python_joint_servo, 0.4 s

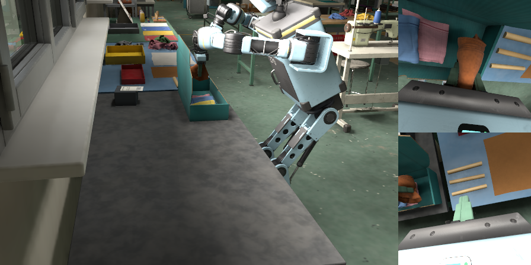R joints 110 93 -60 137 87 -85 45, 401 -391 242, 48 0 -88, -1 -100 0, 0. L joints 123 -7 -95 70 99 -77 75, 493 -146 130, 0 -17 -99, -2 -99 17, 24. Torso joints 394. Base. Camera 893 1990 710, -17 -90 -40, -98 18 2
right.servo_j([1.922, 1.618, -1.048, 2.390, 1.511, -1.477, 0.789])
right.gripper.move(0.000)
left.servo_j([2.146, -0.125, -1.665, 1.217, 1.732, -1.336, 1.313])
left.gripper.move(0.024)
torso.move(0.394)
base.move(0.000, 0.000, 0.000)

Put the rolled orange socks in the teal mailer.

left.servo_j([2.089, -0.145, -1.691, 1.187, 1.691, -1.299, 1.303])
left.gripper.move(0.023)
